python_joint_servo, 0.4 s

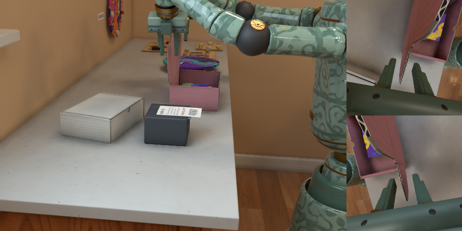R joints 102 22 -59 58 138 -132 -1, 635 -149 1041, -1 34 -94, 100 -3 -2, 33. L joints 102 19 -55 54 137 -137 -1, 639 143 1043, -3 -33 -94, -100 0 3, 33. Torso joints 231. Base. Camera 490 1456 1285, 9 -94 -32, -99 -11 3
right.servo_j([1.783, 0.385, -1.027, 1.020, 2.409, -2.308, -0.024])
right.gripper.move(0.033)
left.servo_j([1.775, 0.325, -0.958, 0.946, 2.398, -2.396, -0.023])
left.gripper.move(0.033)
torso.move(0.231)
base.move(0.000, 0.000, 0.000)

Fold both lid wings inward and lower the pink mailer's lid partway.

right.servo_j([1.785, 0.382, -1.027, 1.012, 2.409, -2.309, -0.027])
right.gripper.move(0.000)
left.servo_j([1.767, 0.333, -0.952, 0.964, 2.391, -2.386, -0.024])
left.gripper.move(0.000)
